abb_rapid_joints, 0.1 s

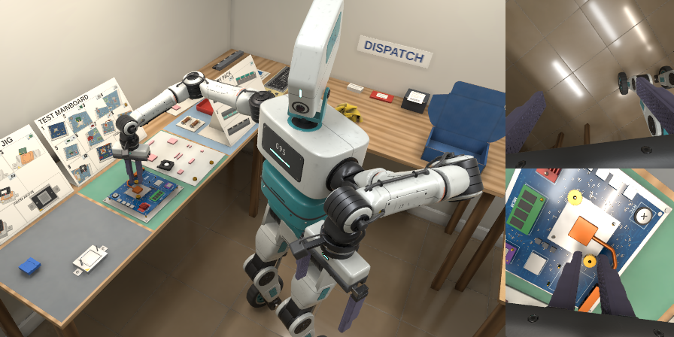R joints 79 71 -92 82 -92 77 138, 459 -490 55, 0 0 -100, 80 -60 0, 23. L joints 1 135 7 90 135 -96 5, 362 447 415, 0 0 -100, 0 -100 0, 128. Torso joints 383. Base. Camera 767 748 1146, -44 -63 -64, -84 54 5
T_ROB_R: MoveAbsJ [78.6,70.7,-92.0,81.7,-92.0,76.8,138.4], vmax, fine, tool0;
T_ROB_R: g_MoveTo 22.7;
T_ROB_L: MoveAbsJ [1.3,134.5,7.3,90.3,134.9,-96.2,5.4], vmax, fine, tool0;
T_ROB_L: g_MoveTo 128.0;
Set_torso [383.0];
Set_base [0.0,0.0,0.0];

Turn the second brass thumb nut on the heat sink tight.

T_ROB_R: MoveAbsJ [79.8,70.7,-93.9,81.6,-91.4,76.1,110.6], vmax, fine, tool0;
T_ROB_L: MoveAbsJ [1.4,134.4,7.2,90.6,134.8,-96.0,5.5], vmax, fine, tool0;
Set_torso [384.7];
Set_base [0.2,0.0,0.0];
